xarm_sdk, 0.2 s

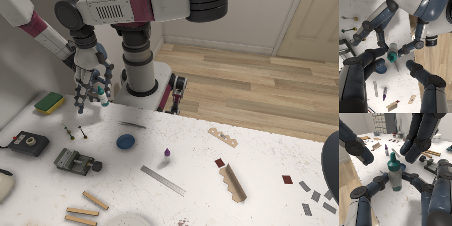R 450 36 106, 58 79 -21, 81 -59 0, 19, tips 0 -20 144, 23 86 142, 0 17 145, -23 86 142. L 448 48 161, 1 0 -100, -94 33 -1, 42, tips 0 30 145, 23 -29 147, 0 -29 147, -23 -101 131. Camera 884 408 588, -64 -18 -75, -26 97 -1
right.set_servo_cartesian([450.4, 35.8, 105.8, 179.8, -77.9, 54.0])
right.set_gripper_position(131)
right.move_thumb(0.0, -19.9, 144.2)
right.move_index(23.0, 85.8, 141.9)
right.move_middle(0.0, 17.2, 145.5)
right.move_ring(-23.0, 85.8, 141.9)
left.set_servo_cartesian([448.1, 48.4, 160.9, -179.6, 0.4, -109.5])
left.set_gripper_position(282)
left.move_thumb(0.0, 30.4, 144.7)
left.move_index(23.0, -28.6, 146.7)
left.move_middle(0.0, -29.2, 146.7)
left.move_ring(-23.0, -101.1, 130.6)

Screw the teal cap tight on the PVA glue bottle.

right.set_servo_cartesian([447.6, 33.7, 99.8, 179.8, -77.9, 54.5])
right.set_gripper_position(30)
right.move_thumb(0.0, 10.7, 128.3)
right.move_index(23.0, 85.7, 142.0)
right.move_middle(0.0, -26.0, 118.1)
right.move_ring(-23.0, 85.7, 142.0)
left.set_servo_cartesian([443.3, 63.4, 189.9, -176.6, 0.6, -109.4])
left.set_gripper_position(285)
left.move_thumb(0.0, 30.6, 144.8)
left.move_index(23.0, -28.5, 146.8)
left.move_middle(0.0, -29.4, 146.6)
left.move_ring(-23.0, -103.2, 128.6)
